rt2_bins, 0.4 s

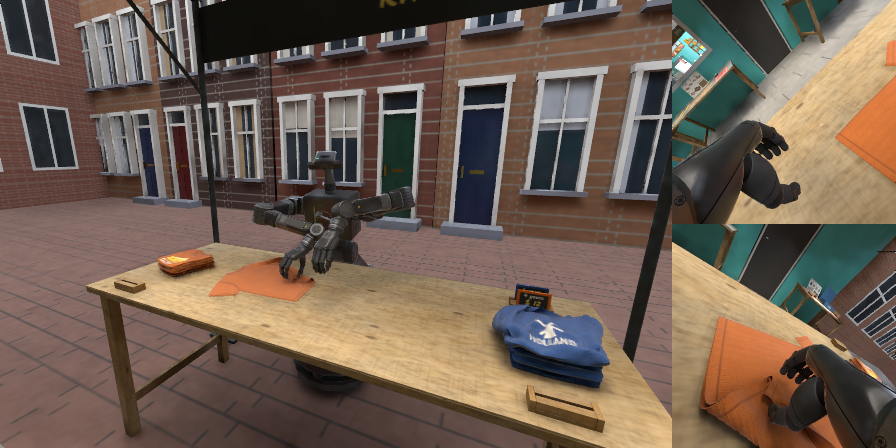R 517 45 31, 22 -10 -97, 88 -41 24, 48, tips 15 17 124, 21 79 125, 4 81 125, -12 79 122, -27 83 110. L 629 255 143, 0 0 -100, -99 16 0, 49, tips 15 -15 124, 21 -79 125, 4 -79 125, -12 -80 121, -28 -82 109. Base. Camera 1568 746 545, -88 -41 -22, -42 91 0

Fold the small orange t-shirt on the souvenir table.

0 128 128 128 128 128 128 143 128 131 128 128 124 128 128 124 128 128 125 128 128 124 128 128 128 128 128 128 128 123 128 128 128 128 128 128 128 128 128 128 128 128 128 128 128 128 128 128
